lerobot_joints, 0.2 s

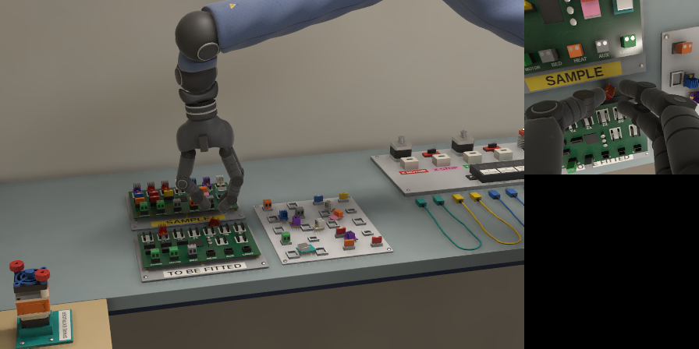R joints 112 10 -124 69 -75 33 -66, 916 -62 52, -9 -4 -99, -85 -52 10, 15, tips 0 -19 177, 15 18 178, -15 18 178. Torso joints 526. Base. Camera 6 1234 774, 48 -78 -39, -85 -52 -1
{"j1.pos": 111.5, "j2.pos": 9.8, "j3.pos": -124.0, "j4.pos": 68.9, "j5.pos": -74.6, "j6.pos": 33.3, "j7.pos": -65.6, "grip.pos": 10, "thumb_x.pos": 0.0, "thumb_y.pos": -19.5, "thumb_z.pos": 176.7, "index_x.pos": 15.2, "index_y.pos": 18.0, "index_z.pos": 177.7, "middle_x.pos": -15.2, "middle_y.pos": 18.1, "middle_z.pos": 178.1, "t1.pos": 526.3, "forward.pos": 0.0, "left.pos": 0.0, "turn_left.pos": 0.0}

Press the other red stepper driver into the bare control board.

{"j1.pos": 111.1, "j2.pos": 9.8, "j3.pos": -124.0, "j4.pos": 68.9, "j5.pos": -74.3, "j6.pos": 33.0, "j7.pos": -65.5, "grip.pos": 10, "thumb_x.pos": 0.0, "thumb_y.pos": -20.4, "thumb_z.pos": 176.6, "index_x.pos": 15.2, "index_y.pos": 18.4, "index_z.pos": 177.9, "middle_x.pos": -15.2, "middle_y.pos": 19.0, "middle_z.pos": 178.1, "t1.pos": 526.3, "forward.pos": -0.2, "left.pos": 0.0, "turn_left.pos": 0.0}
